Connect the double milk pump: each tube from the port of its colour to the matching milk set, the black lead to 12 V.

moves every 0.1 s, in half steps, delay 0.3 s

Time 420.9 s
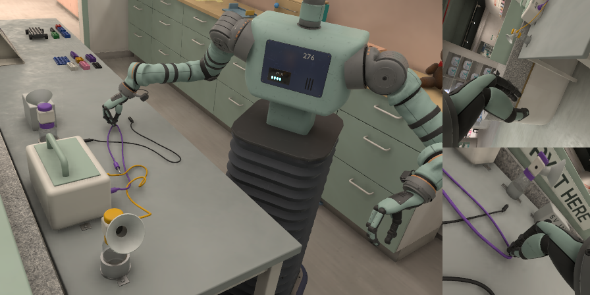C531 R421673564500600500407500462000t510538604i518537604m502540606e499631618 L601641408493594467593517531026t513480604i518442605m503441605e673626477

R528506511500506500500
R517504507
hold
hold
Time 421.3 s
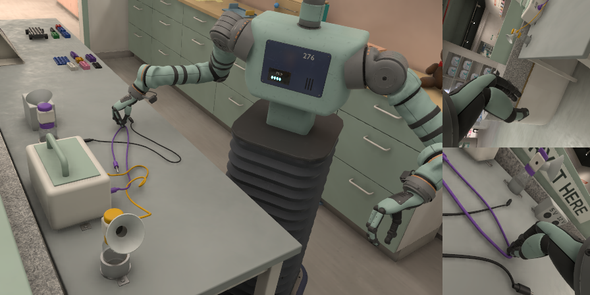C531 R428675566500600500405500468000t510538604i518537604m502540606e508632618 L601641408493594467593517531026t513480604i518442605m503441605e673626477

hold
Rt505517493i499492496m502494496
Rt504503498i500504500m501503499
Rt503488500i501517502m502514500
Rt503482501i501518501m501517500
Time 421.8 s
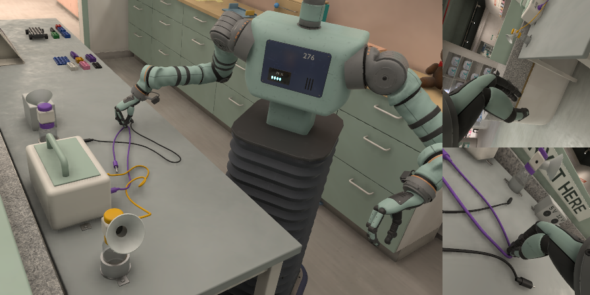C531 R430675567500600500405500469000t510538604i518537604m502540606e511632618 L601641408493594467593517531026t513480604i518442605m503441605e673626477

R498498501t503479501i501517501m501518500
Rt501479501i500516502m501509500
Rt500481500i500515502m501503500
Rt499482501i500515502
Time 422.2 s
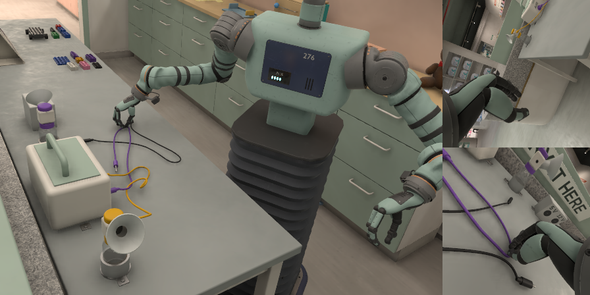C531 R430675567500600500405500469005t513533603i517547604m503554605e511632618 L601641408493594467593518531026t513480604i518442605m503441605e673626477

Rt498482501i501516502m500499500
Rt498488501i501514501
Rt499503501i501510501
Rt499509501
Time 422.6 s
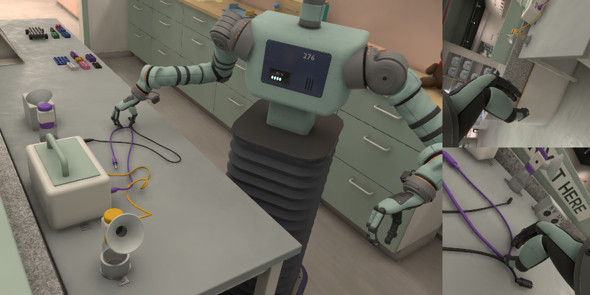C531 R430675567500600500405500468029t514517603i517556604m504559605e511632619 L601641408493594467593518531026t513480604i518442605m503441605e673626477

R497494499
R498480501t500506500i500504501
R499466503i500496501
R501458502i500492500
